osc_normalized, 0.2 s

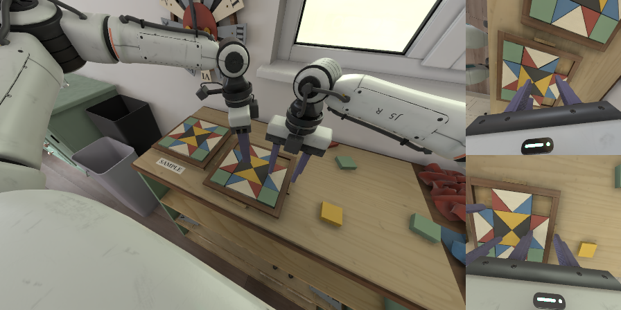R 453 32 63, 0 -1 -100, -1 -100 1, 56. L 472 157 83, 7 -15 -99, 91 42 0, 63. Base. Head 27 46. Camera 142 37 427, 62 31 -72, 45 -89 0

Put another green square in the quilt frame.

[0.021, -0.229, 0.017, 0.000, -0.003, -0.051, 0.02, 0.104, -0.206, -0.020, -0.050, -0.022, -0.001, 0.01, 0.000, 0.000, 0.000, 0.000, 0.000]
